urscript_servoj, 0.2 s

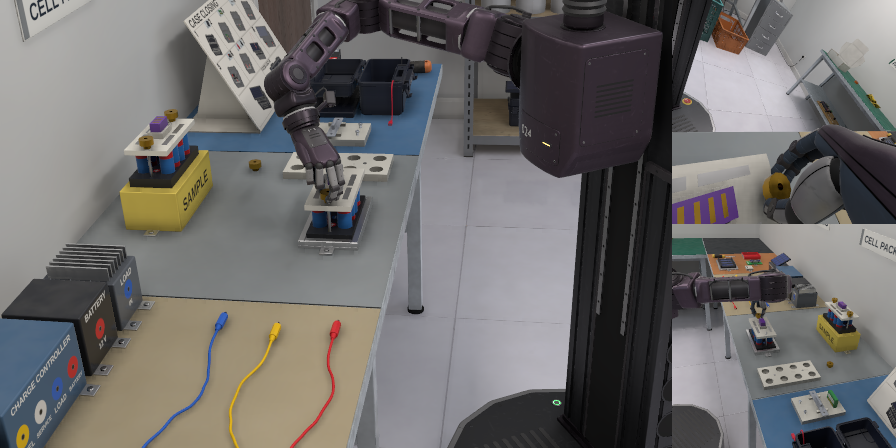R joints 108 57 -121 103 133 -58 -74, 429 -171 881, 0 0 -100, -18 98 0, 19, tips 11 22 104, 20 54 105, 6 54 106, -8 34 53, -17 33 48. Torso joints 578. Base. Camera 867 1188 1562, -28 -84 -46, -94 34 -5
servoj([1.8865, 0.9998, -2.1086, 1.7958, 2.3290, -1.0063, -1.2958])
rq_move(195)
set_thumb([0.011, 0.022, 0.104])
set_index([0.020, 0.054, 0.105])
set_middle([0.006, 0.054, 0.106])
set_ring([-0.008, 0.034, 0.053])
set_little([-0.017, 0.033, 0.048])
set_torso([0.578])
set_base([0.000, 0.000, 0.0000])

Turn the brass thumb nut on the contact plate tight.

servoj([1.9876, 1.1093, -2.2055, 1.9969, 2.0525, -0.7163, -0.6952])
rq_move(242)
set_thumb([0.015, 0.045, 0.097])
set_index([0.018, 0.042, 0.101])
set_middle([0.004, 0.042, 0.101])
set_ring([-0.008, 0.034, 0.051])
set_little([-0.017, 0.034, 0.047])
set_torso([0.577])
set_base([0.000, 0.000, -0.0001])
